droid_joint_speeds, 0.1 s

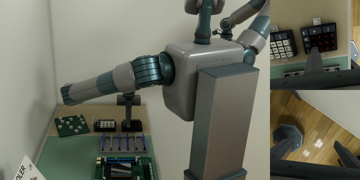R joints -8 134 -11 129 -61 50 -153, 392 -457 322, 0 0 -100, 0 -100 0, 128. L joints 60 31 -84 115 63 -91 57, 480 104 47, 0 0 -100, -42 -91 0, 0. Torso joints 824. Base. Camera -914 805 889, 82 -43 -38, -46 -89 2

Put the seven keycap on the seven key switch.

[0.09, 0.00, -0.06, 0.07, -0.02, -0.02, 0.02, 0.00, 0.14, 0.23, 0.13, 0.10, 0.19, -0.05, -0.16, 0.78, 0.002, -0.001, -0.001, -0.01]
